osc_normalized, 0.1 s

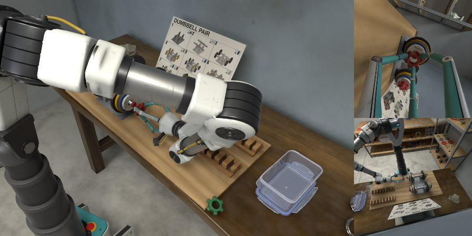R 413 -153 94, 33 93 -18, 22 10 97, 35, tips 0 -24 199, 21 12 199, -20 11 199. Base. Camera -288 -645 797, 68 33 -66, 43 -90 0

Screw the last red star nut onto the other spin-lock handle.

[0.008, 0.023, 0.002, 0.000, 0.000, 0.000, 0.77, 0.000, 0.000, 0.000, 0.000, 0.000, 0.000, 0.000, 0.000, 0.000, 0.000, 0.000, 0.000]
